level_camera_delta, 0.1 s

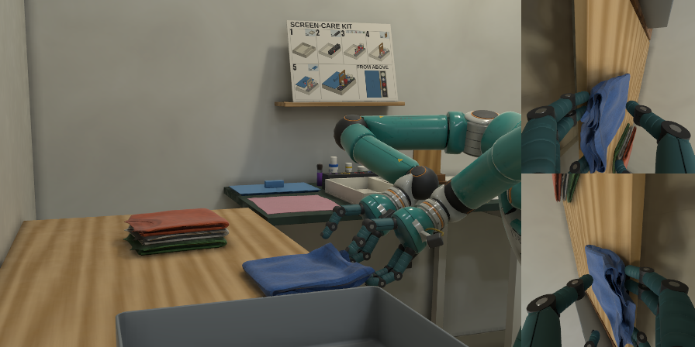R 150 311 1139, -81 50 -30, 48 87 13, 44, tips 0 -30 144, 12 31 146, -12 31 146. L 186 312 1021, -84 50 -24, -47 -87 -17, 51, tips 0 34 146, 12 -34 147, -12 -34 147. Base. Camera 357, 0 14 99, 100 0 0

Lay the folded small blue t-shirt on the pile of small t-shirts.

R500500500500500500508t500494501i500503501m500503500 L500500500500500500501t500501500i500500500m500500500 B500500500
